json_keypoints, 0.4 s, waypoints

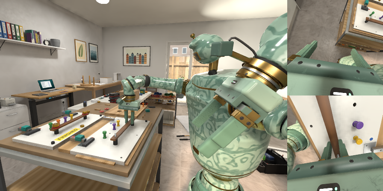R 495 -131 78, 0 0 -100, 92 -39 0, 23. L 370 372 254, 54 -22 -81, -38 -92 -1, 110. Base. Camera 520 610 376, -13 -97 -20, -99 13 2
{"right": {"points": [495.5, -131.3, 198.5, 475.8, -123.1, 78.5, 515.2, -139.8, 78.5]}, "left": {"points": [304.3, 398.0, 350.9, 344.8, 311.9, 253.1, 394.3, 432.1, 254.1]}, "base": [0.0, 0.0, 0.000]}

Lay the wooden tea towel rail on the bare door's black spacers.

{"right": {"points": [495.6, -131.0, 193.6, 486.6, -127.2, 73.6, 505.1, -135.1, 73.6]}, "left": {"points": [304.3, 398.0, 351.0, 344.7, 311.8, 253.3, 394.3, 432.0, 254.2]}, "base": [0.1, 0.1, 0.000]}
